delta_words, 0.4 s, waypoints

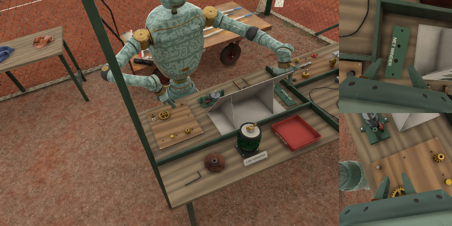R -114 942 935, 45 89 2, 16 -6 -99, 33. L 565 973 1029, 6 95 -30, -98 0 -22, 71. Base. Camera 1025, -11 73 67, 99 15 0

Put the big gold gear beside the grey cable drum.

R left 63 down 22 near 17 tipaway 3 cw 11 tipright 9 L right 0 B500500500
